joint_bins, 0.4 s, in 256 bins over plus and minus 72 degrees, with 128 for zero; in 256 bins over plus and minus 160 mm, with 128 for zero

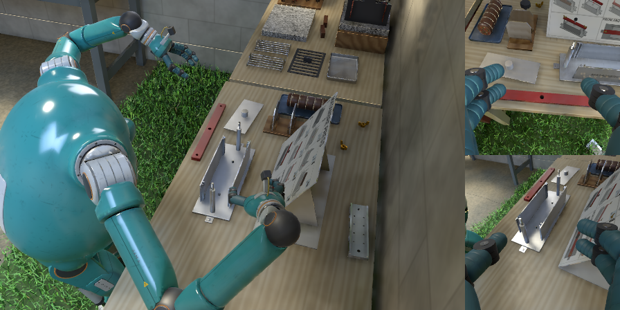R joints 11 61 47 106 128 -100 45, 340 -377 271, 25 86 -45, 96 -29 -2, 73, tips 0 -47 146, 12 44 147, -12 44 147. L joints 28 76 14 136 -95 64 -76, 443 220 259, 61 -54 -58, -66 -75 1, 80, tips 0 50 146, 12 -47 147, -12 -47 147. Torso joints 449. Base. Camera -87 -1012 1066, 37 64 -67, 88 -48 3

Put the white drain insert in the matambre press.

120 125 129 113 107 135 111 105 128 137 127 128 123 128 128 123 128 159 125 93 122 112 131 141 173 128 136 127 128 120 128 128 120 128 127 128 128 128
